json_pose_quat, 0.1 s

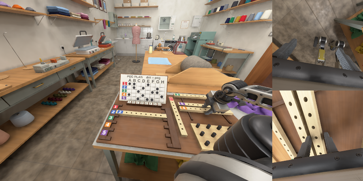R 185 -630 41, 25 -23 -94, -70 63 -34, 36. L 333 228 183, 0 0 -100, 0 -100 0, 110. Base. Head -36 33. Camera 112 -52 440, 68 -49 -55, -59 -81 0
{"right": {"position": [0.185, -0.630, 0.041], "rotation": [0.069, -0.398, 0.901, -0.157], "gripper": 0.036}, "left": {"position": [0.333, 0.228, 0.183], "rotation": [0.000, 1.000, 0.000, 0.000], "gripper": 0.110}, "base": [0.000, 0.000, 0.000], "head": [-0.628, 0.577]}

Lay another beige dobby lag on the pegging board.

{"right": {"position": [0.184, -0.629, 0.037]}}
